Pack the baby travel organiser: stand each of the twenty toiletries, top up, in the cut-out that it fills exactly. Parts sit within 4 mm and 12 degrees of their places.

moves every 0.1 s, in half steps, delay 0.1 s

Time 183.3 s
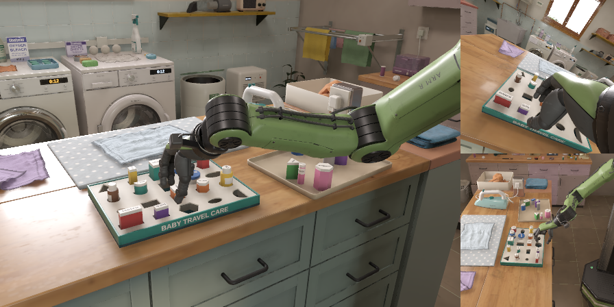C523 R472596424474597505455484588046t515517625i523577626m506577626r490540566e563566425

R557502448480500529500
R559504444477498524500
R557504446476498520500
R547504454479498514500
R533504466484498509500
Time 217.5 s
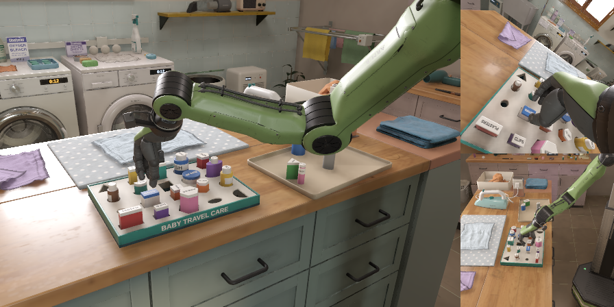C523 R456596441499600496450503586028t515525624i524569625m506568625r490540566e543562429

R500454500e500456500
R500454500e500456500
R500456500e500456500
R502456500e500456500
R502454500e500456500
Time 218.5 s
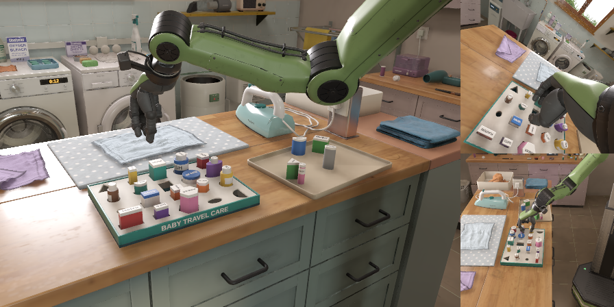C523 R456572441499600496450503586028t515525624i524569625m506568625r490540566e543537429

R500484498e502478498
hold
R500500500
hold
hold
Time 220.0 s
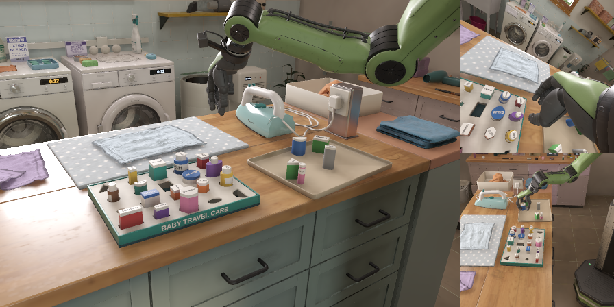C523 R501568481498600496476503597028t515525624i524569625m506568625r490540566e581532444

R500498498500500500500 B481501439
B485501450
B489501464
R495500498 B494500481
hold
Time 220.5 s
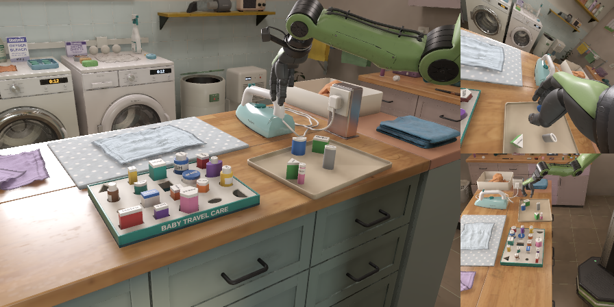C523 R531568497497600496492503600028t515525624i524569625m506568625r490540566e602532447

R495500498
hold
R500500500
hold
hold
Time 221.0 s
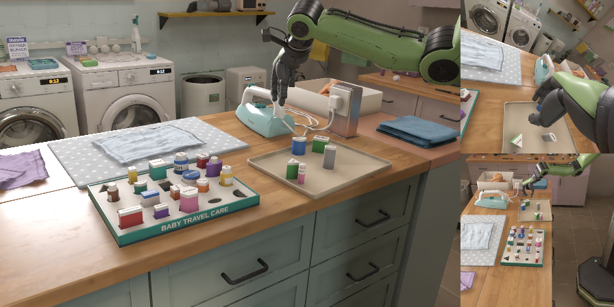C523 R530568497497600496492503600028t515525624i524569625m506568625r490540566e603533447

hold
hold
R508500508502504499500t500496500i500504500m500504500
R522500517503510501500
R542500533505520502500t500496500
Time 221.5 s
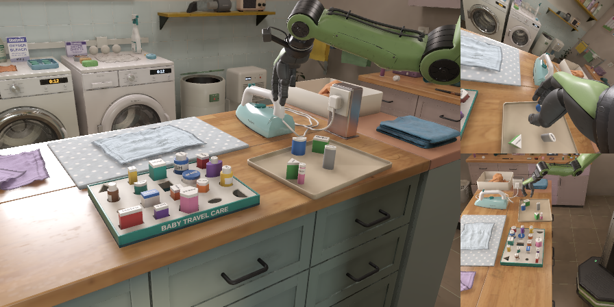C523 R531568498497600497494503600032t515524624i524570625m506570625r490540566e603532448

R556500546508526503500
R569500558513532505500
R575498562516534506500
R581498564518532508500
R581500564519530509500
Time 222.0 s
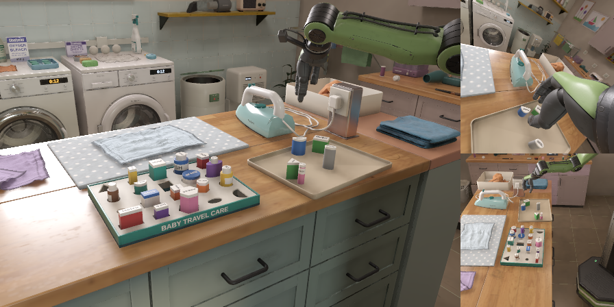C523 R549568513492599511523491597037t515521624i524572625m506572625r490540566e617528455

R581502564521528515500
R581508564522526517500
R571530557517520521500
R559556547511512521500
R536584529498504516500
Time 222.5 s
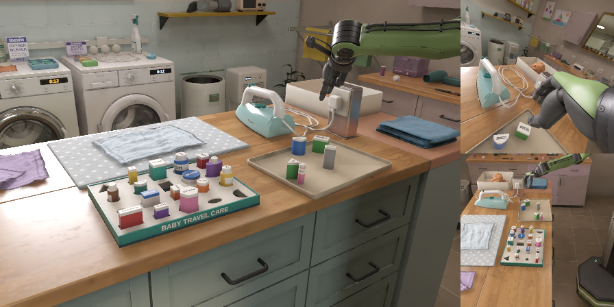C523 R567573528482594528543482588037t515521624i524573625m506572625r490540566e630522460

R514598512489498509500
R501600502485496506500
R500590500487496505500
R500564500491496504500
R502538499494498502500
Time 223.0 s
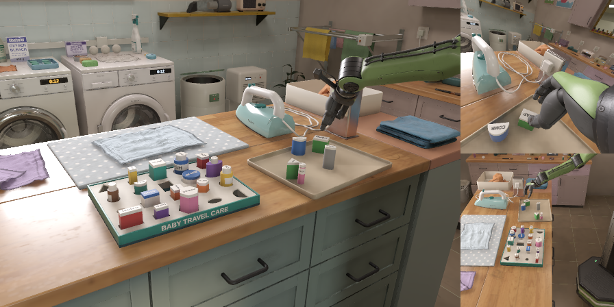C523 R569597531474595519543494590037t515521624i524573625m506572625r490540566e627528455

R502518499
R502508499
hold
hold
R499510503498500501500
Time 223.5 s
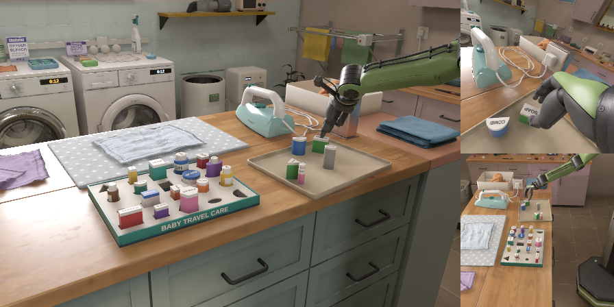C523 R570601531473595517542496591037t515521624i524573625m506572625r490540566e624529454

R497520503496500502500
R494526502
R494526502496498500500
R494520502
R496512502498500501500t500505500i500495500m500496500
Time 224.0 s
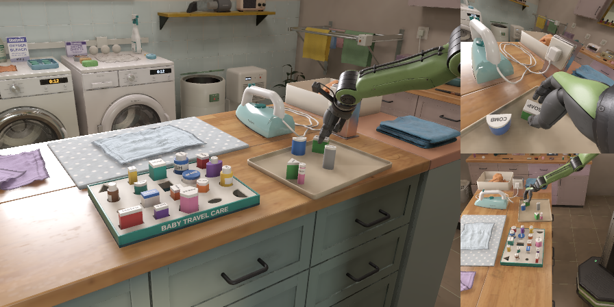C523 R569607532473595514541499591037t515521624i524573625m506572625r490540566e619530453

R500508500t500506500
R500504500i500495500m500496500
R500502500500500500500t500504500i500494500m500496500
Rt500504500m500496500
Rt500499500i500499500m500495500
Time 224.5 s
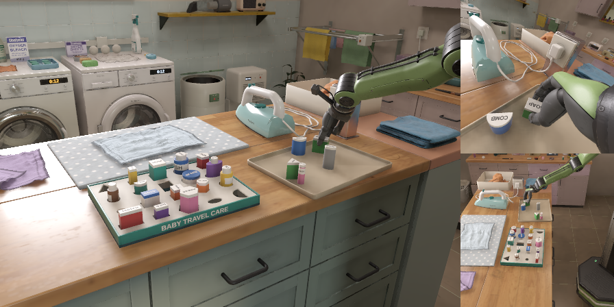C523 R568608532472595513542500591026t515526624i524566626m506567625r490540566e616530453

Rt500503499i499498499m500499500
Rt500508498i499496499m500498499r500500498
R499502498t501513497i499494498m500497498r500500497
hold
Ri499493498m499495498r500500497
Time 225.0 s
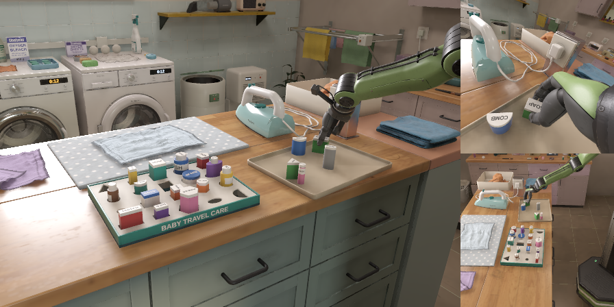C523 R568608532472595513542500591024t515527624i524566625m507566625r490540564e616530453

R500494500r500500497
R500486500502500499500
R500468500504500498500r500500497
R499446498507502497500
R501424497510506498500
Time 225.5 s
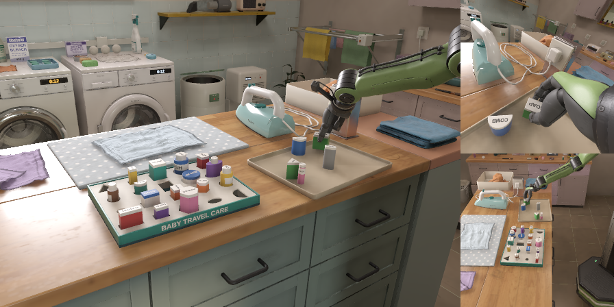C523 R568604532473595515542498591024t515527624i524565625m506566625r490540560e619530453

R503410497512510497500r500501498
R506422493508518499500
R511450491503526501500
R515478489499534503500r500501499
R517490489497536503500
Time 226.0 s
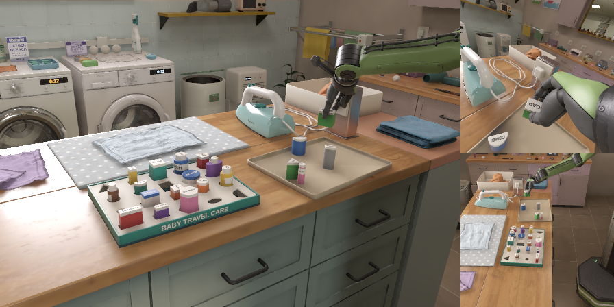C523 R571586530477594525556491582024t515527624i524565625m506566625r490541557e628526457

R516496487497536503500
R517500484497536503500r499501499
R518500482497536503500
R518500480499536503500
R516500480499534503500
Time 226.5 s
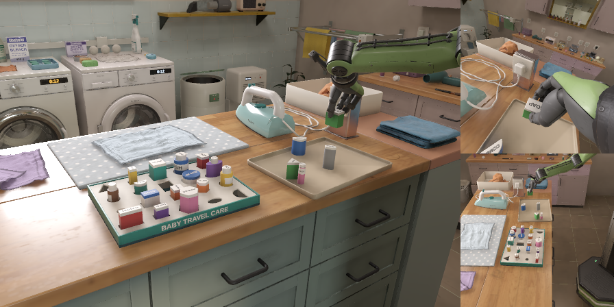C523 R575585527483594530580495560024t515527624i524565625m506566625r489543556e624527456

R514500481498532501500
R511498485498526501500
R508500488500518500500
R504500494500510500500
R501498497
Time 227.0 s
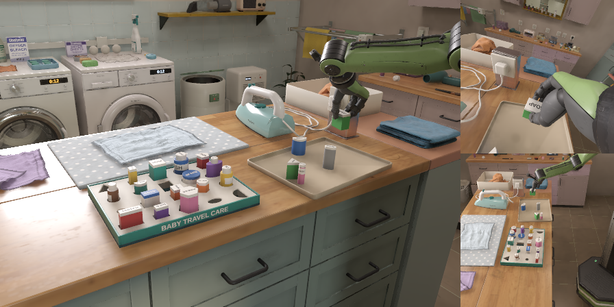C523 R578586523489594532592497540024t515527624i524565625m506566625r489543556e620528455

hold
hold
hold
B502500503
B506500513
B512500527
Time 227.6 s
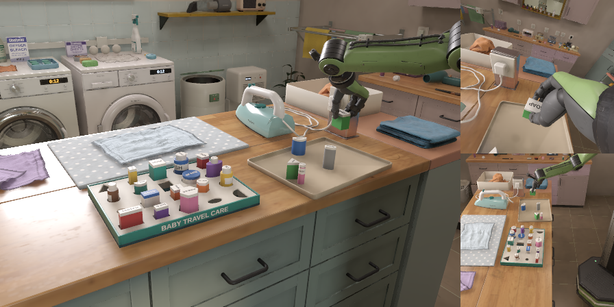C523 R578585523490594532592497539024t515527624i524565625m506566625r489543556e619528455

B519501542
R491502499 B525501554
R490500497 B530502564
B533502571
B535503576
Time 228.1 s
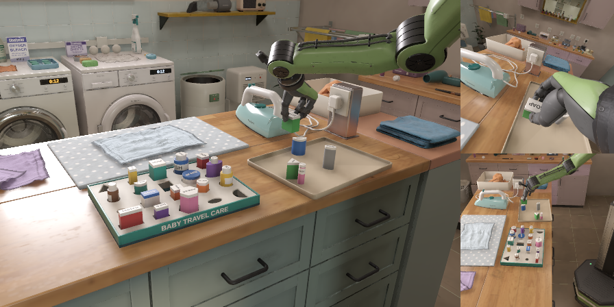C523 R535585514484594530583497555024t515527624i524565625m506566625r489543556e592528455

B536503577
B536503575
B535502571
B532502565
Rt500511497 B527502558
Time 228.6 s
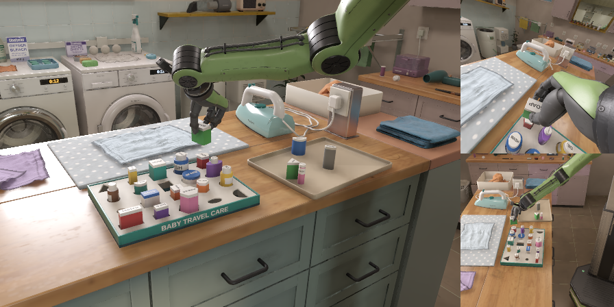C523 R476585486477594524565497576024t515527624i524565625m506566625r489543556e547528444

B521501547
R504498501 B516501533
B510501518
R504500503
R504500503
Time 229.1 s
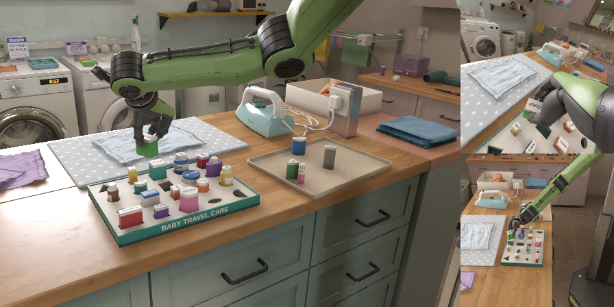C523 R451585467474594521555496583024t514527624i524565625m506566625r489543556e523528433

hold
R502500500
hold
hold
hold
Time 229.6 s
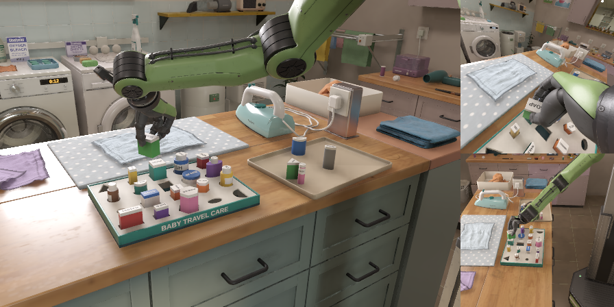C523 R452586467474594521555497583024t514527624i524565625m506566625r489543556e523528433

hold
R504498499500504500500 B500500500
R509498496500510500500
R514500491500520500500
R521500488500526500500
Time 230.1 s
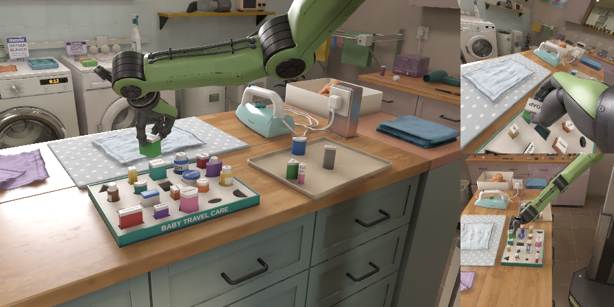C523 R453585467475594523559496581024t514527624i524565625m506566625r489543556e523528433

R525500485502532498500
R530502481502536498500
R533514478502538500500
R531530478502536500500t502512498i499494499
R521554486498524502500
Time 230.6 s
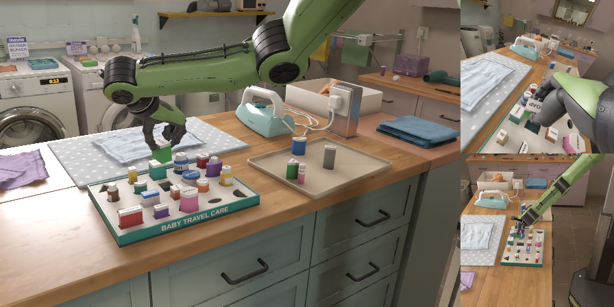C523 R460588463483594531581495558024t514527624i524565625m506566625r489543556e520530429

R509570494493512503500
R502560498493504503500
R500538498495500503500
R500518500
R500508500
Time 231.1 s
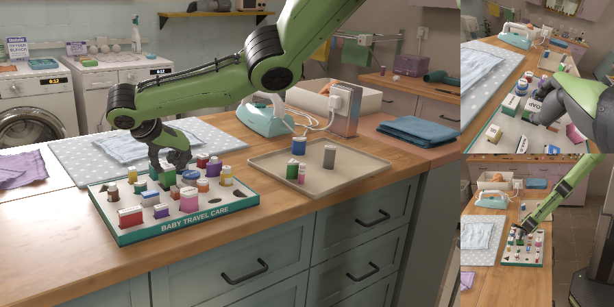C523 R462601461484594528586499552024t515527625i523566626m506566625r489543556e516532423

hold
hold
R500502500500500500500
R500502498500500502500
R500502498
R500506500500500502500
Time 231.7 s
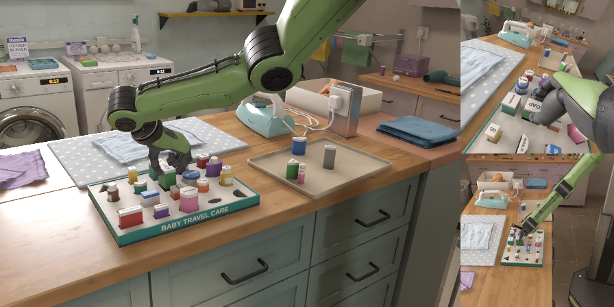C523 R462602461483594528586500552024t515527625i523566626m506566625r489543556e516532422

R500510500
R500510500
R500510500500500502500
R500510500
R500510500498500502500
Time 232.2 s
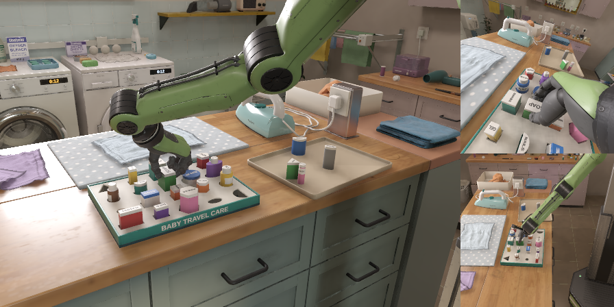C523 R462604461482594528586501552024t515527625i523566626m506566625r489543556e516532422

R500510500
R500510500
R500510500
R500510500
R500506500500500500500
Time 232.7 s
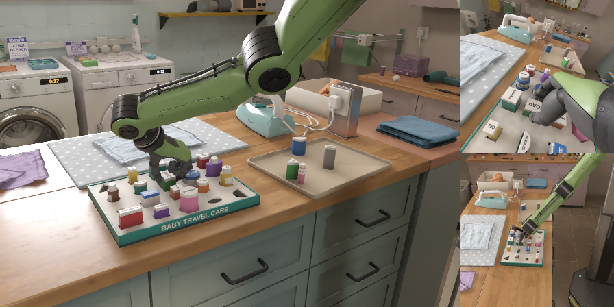C523 R462607462481595526586503552024t515527625i523566626m506566625r489543556e515532421

R500502500500500500500
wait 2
Rt500506498i500497499m500498499
Rt501500500i500499500m500499500
R500500500t500498500i500502500m500501500
R500496500t500497500i500503500m500503500
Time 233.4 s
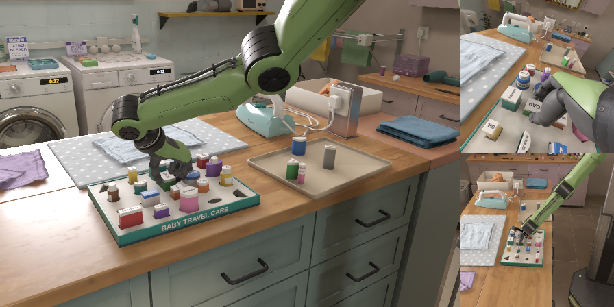C523 R462608461481595526586503551025t515526625i524566626m506567625r489543556e515532420

R500486500502500498500t500497500i500504500m500504500
R502472502504500499500t500496500i500505500m500505500r500499502
R506450511511496498500m500502500r501498506
R513436525515490499500t500504500i500497500m500496501r501497510
R523450549518480503500t501507499i500495499m500498500
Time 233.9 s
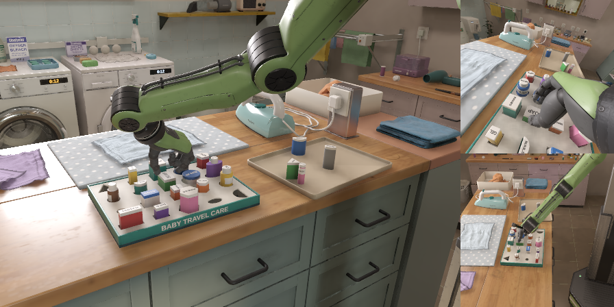C523 R464598464481593532584499554034t515522625i524571626m506571625r490541561e520532426

R532474567519472508500t500505499m500498500
R536490568518466510500t500504499m500499499
R532498557515464509500t500506499i500497500m500496499r500501498
R526500542509462506500t500499500i500501500m501500500r500501500
R525500529507460503500t500503500i500498500m500498500r500500499
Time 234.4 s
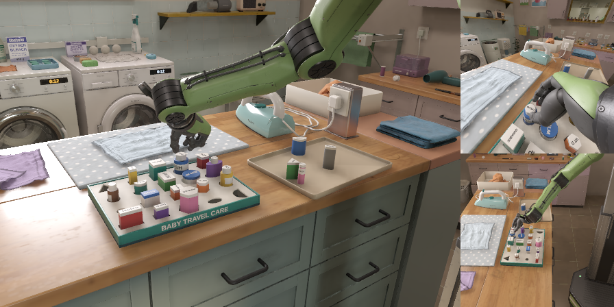C523 R470595479466586537567495574021t515530623i524566625m506567624r490540565e536529439

R524500515504460501500t500496501i500501500m500501501r500500501
R524500503502460500500
R524500490498460498500r500500501
R526500481497460495500
R528500471495460493500
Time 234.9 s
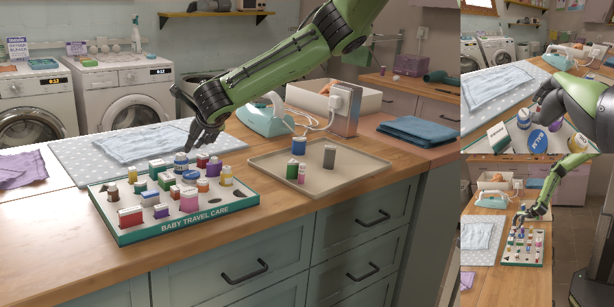C523 R476594480454586523536494593025t515527624i524566625m506567625r490540566e551520451

R532500463493460493500
R535500458491464492500
R535500458491468492500
R529500467493478493500
R521502476495486495500
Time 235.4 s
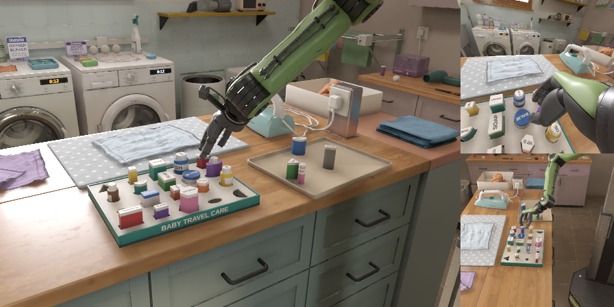C523 R485594470456590503503499600025t515527624i524566625m506567625r490540566e559507460

R511502486
hold
R500500500500500500500
hold
B499500499
B495500491
